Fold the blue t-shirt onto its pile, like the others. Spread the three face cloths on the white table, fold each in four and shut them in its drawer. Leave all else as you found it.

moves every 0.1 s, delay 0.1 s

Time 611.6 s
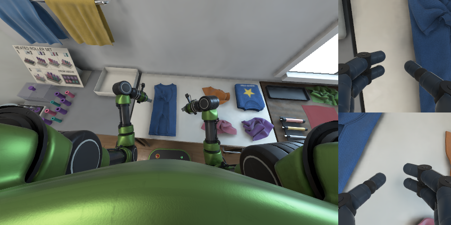C565 R532670343503583556587471540024t500479645i512520647m488520646e555652240 L455672357500594535596510474026t500523645i512479646m488479646e443652261 E503566

L522508518488485495500
L521509517488485496500
L521510517489484497500
L521511517489484498500
L520512516490484498500
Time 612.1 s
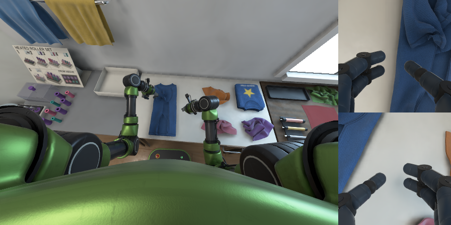C565 R532670343503583556587471540024t500479645i512520647m488520646e555652240 L465677365499599516600501498026t500523645i512479646m488479646e444650273 E503566

L518512515490485498500
L515512512491486498500
L511509510493489499500
L508507506495492499500
L505503503
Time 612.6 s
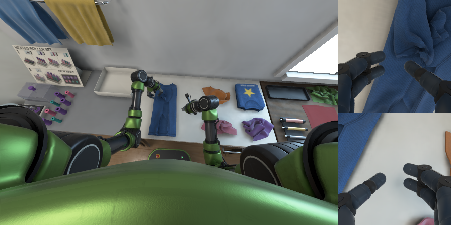C565 R532670343502583556587471540024t500479645i512520647m488520646e554652240 L472682371500600501598500519026t500523645i512479646m488479646e446647282 E503566

hold
hold
hold
L504500501
L509501502
L514504504
